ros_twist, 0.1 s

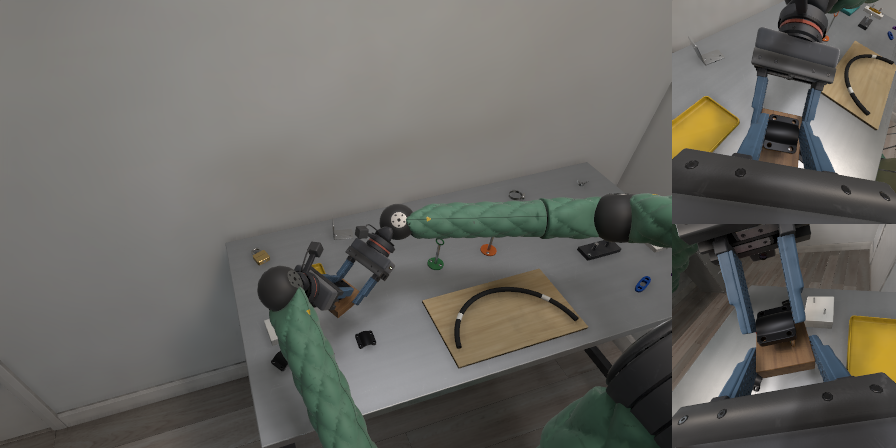R 656 357 110, -33 78 -53, 92 39 0, 64. L 647 376 151, 30 -71 -64, -92 -39 1, 39. Camera 36 603 973, 68 -24 -69, -36 -93 -2

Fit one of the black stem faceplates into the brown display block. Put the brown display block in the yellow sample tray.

right_twist: {linear: {x: 0.000, y: 0.000, z: 0.000}, angular: {x: 0.00, y: 0.00, z: 0.00}}
right_gripper: {position: 0.054}
left_twist: {linear: {x: 0.007, y: 0.001, z: -0.008}, angular: {x: 0.00, y: 0.00, z: 0.00}}
left_gripper: {position: 0.029}
